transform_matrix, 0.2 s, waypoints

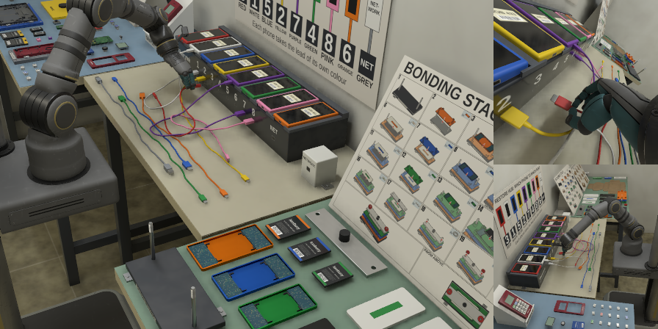R 484 169 39, 24 0 -97, 0 -100 0, 0, tips 15 32 91, 16 45 92, 6 37 58. Base. Camera -144 -1317 802, 41 74 -54, 88 -47 2
matrix: 0.971 -0.004 0.239 0.484 -0.003 -1.000 -0.005 0.169 0.239 0.004 -0.971 0.039; gripper: 0.000; thumb: 0.015 0.032 0.091; index: 0.016 0.045 0.092; middle: 0.006 0.037 0.058
base: 0.000 0.000 0.000

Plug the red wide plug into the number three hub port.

matrix: 0.969 -0.003 0.246 0.504 -0.002 -1.000 -0.001 0.172 0.246 0.001 -0.969 0.028; gripper: 0.001; thumb: 0.016 0.039 0.087; index: 0.017 0.039 0.089; middle: 0.005 0.037 0.058
